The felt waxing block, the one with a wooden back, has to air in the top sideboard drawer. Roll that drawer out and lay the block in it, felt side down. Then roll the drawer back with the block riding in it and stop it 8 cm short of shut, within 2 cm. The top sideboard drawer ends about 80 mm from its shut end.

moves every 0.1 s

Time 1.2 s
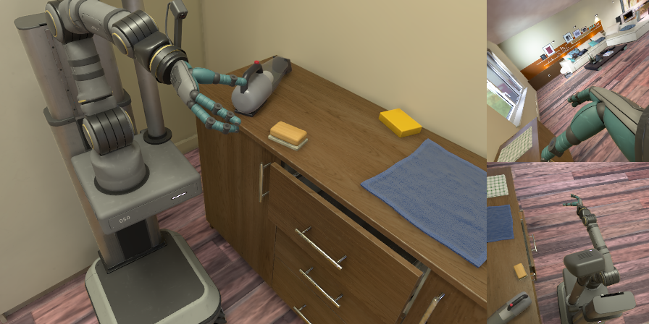C540 R497578378595530495490516402081t513490603i518589604m503590605e401577463

R500500499
R503504498499500500500t500506501i500494501m500494500
R507510498496499501500t500511501i500489501m500488500
R515521497492497503500t500511501i500488501m500488500
R523532496488495505500t500512500i500489500m500488500
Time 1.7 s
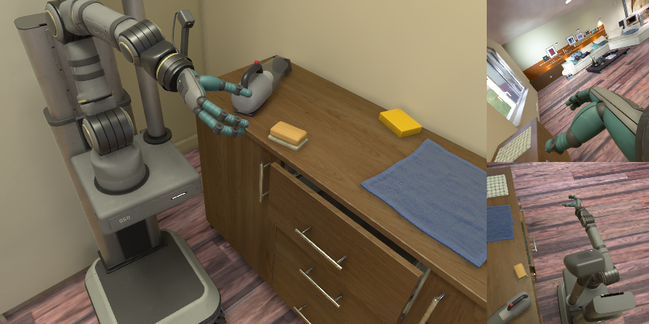C540 R499581378595531495491511401067t513499605i518579606m503580605e402577462

R528541496484493506500t500511500i500489500m500488500
R530546497481492506500t500512500i500489500m500488500
R529547498480491506500t500512500i500489500m500488500
R527545499480490506500t500507500i500493500m500496500
R525543501481489507500t500508499i500495499m500497499
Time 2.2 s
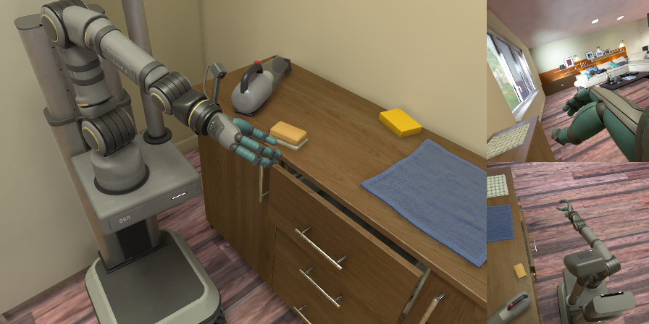C540 R511600377592538497503484401036t513515605i518563606m503563605e405574451

R523541502481488507500t500500499i500497500m500497500
R520538504481488506500t500503500i500497500m500496500
R517536505481487506500t501508499i500494499m500497500
R515533506482487506500t502520495i500486496m500494498
R513532507483487507500t500499500i500499500m500499500
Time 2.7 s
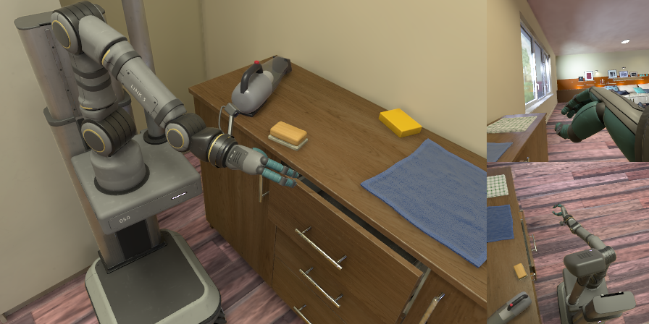C540 R521619379588548502526456414013t514529602i518552603m504558604e415573442

R511530507483486507500t499494501i500505501
R509528507483486507500
R508526508483485506500
R506525509483485506500
R505524509483485507500
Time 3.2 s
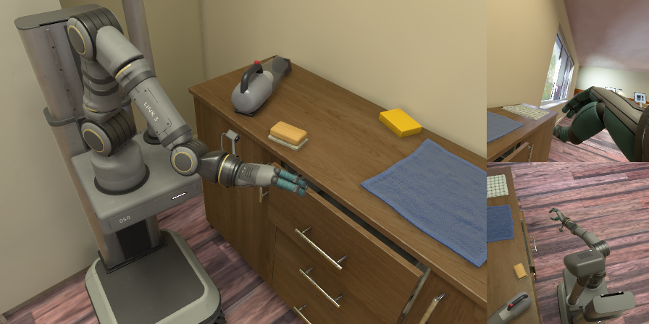C540 R524631384581558507548440436027t513519604i518559605m503559605e425574436

R504523510484485507500
R504523510484485507500
R504525511484485507500
R505527511484485507500
R506528512484484507500
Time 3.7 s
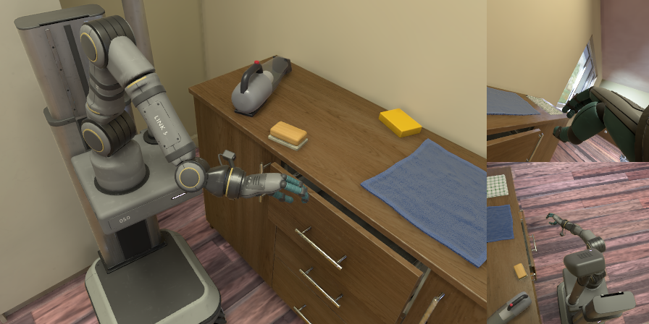C540 R526642388573568508566434465027t512519604i518559605m503559605e431576432

R507530513484484506500
R507532513484484506500
R508535514485484506500
R509537515485484507500
R510540515485483507500
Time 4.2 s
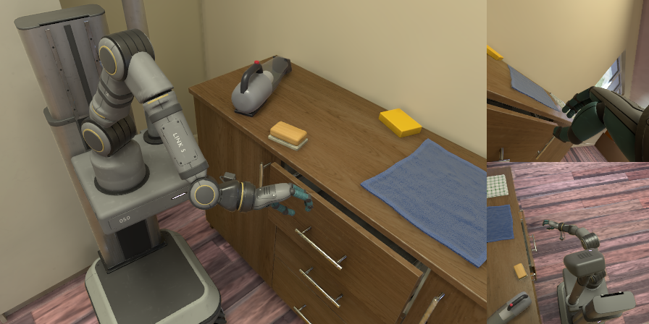C540 R530658395564577508577436499027t512519604i518559605m503559605e441581427

R511542516485483506500
R512544516485483506500
R513547517485483506500
R514549517485483506500
R515552518486483506500
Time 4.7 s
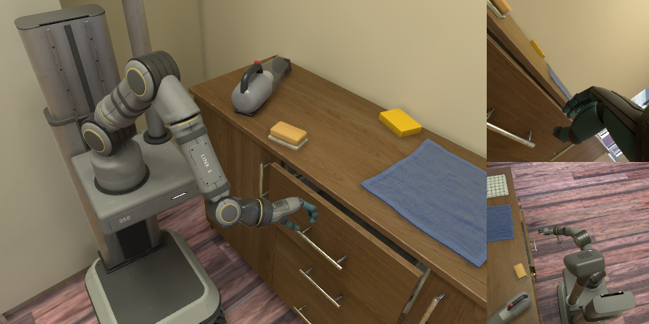C540 R535678402555584505578447533027t512519604i518559605m503559605e453590423

R516553519486483506500
R516553518487484506500
R514545515489487504500
R511534511492490503500
R506520507495494502500
